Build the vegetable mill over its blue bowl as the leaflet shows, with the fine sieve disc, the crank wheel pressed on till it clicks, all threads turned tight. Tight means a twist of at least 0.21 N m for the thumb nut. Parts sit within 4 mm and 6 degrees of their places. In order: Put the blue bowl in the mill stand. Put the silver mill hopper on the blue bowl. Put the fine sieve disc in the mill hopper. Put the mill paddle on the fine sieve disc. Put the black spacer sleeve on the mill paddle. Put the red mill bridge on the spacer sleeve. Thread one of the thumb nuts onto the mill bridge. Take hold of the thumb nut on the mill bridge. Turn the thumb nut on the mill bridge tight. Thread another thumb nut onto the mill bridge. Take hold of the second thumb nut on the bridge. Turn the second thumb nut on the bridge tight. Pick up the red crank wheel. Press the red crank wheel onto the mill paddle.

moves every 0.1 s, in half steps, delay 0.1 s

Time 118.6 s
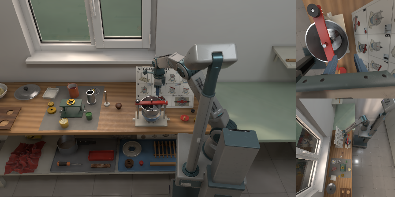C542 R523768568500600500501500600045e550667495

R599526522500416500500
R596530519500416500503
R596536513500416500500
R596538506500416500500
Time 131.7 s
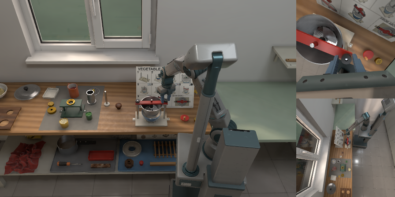C542 R533774553500600500584500554038e556660488

R503498501500406500500
R500500500500388500500
R500500500501382502500
R500500500501382502500
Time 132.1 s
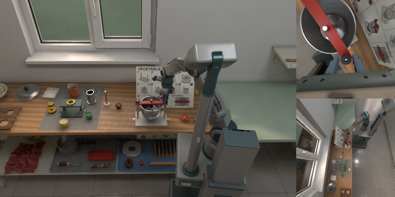C542 R533774553500600500532500595038e558660490

R502498499500382500500
R500500500500382500500
R500500500500382500500
R503500501501382502500
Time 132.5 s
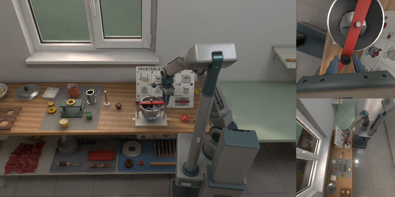C542 R533774553500600500452500588038e564658494

R502498499500380500500
R500498500500380500500
R498500501500382500500
R500500500498382501500
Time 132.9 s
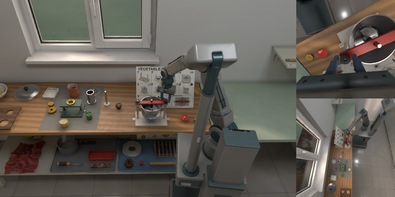C542 R533774553500600501403500523038e569658497

R502500499498382501500
R500500500500382500500
R500500500501382502500
R500500500501382502500
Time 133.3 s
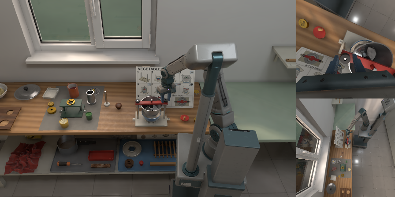C542 R533774553500600500417500444038e574658501

R502500499500382500500
R500500500500382500500
R500500500500382500500
R501500502501382502500
